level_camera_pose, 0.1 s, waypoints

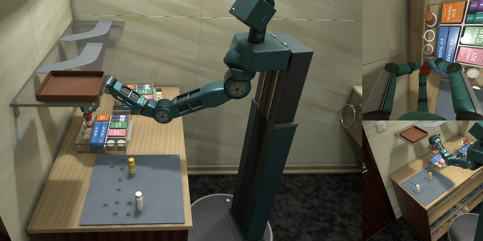R -425 834 1254, -34 92 16, 84 38 -39, 20, tips 0 -13 149, 18 10 152, -18 11 152. Base. Camera 1014, 2 57 82, 100 -4 0
R394708563466592516584538461020t500500500i500500500m500500500 B500500500

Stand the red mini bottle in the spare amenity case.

R386712582466592518582539458005i492495496m508495496
